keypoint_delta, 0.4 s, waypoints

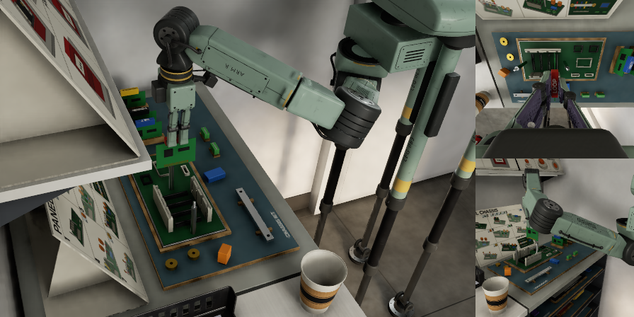R -76 715 915, 0 100 0, -40 0 92, 11. Base. Camera 932, 5 64 76, 100 -8 0

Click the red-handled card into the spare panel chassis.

R532544429496499512504499491 B500500500
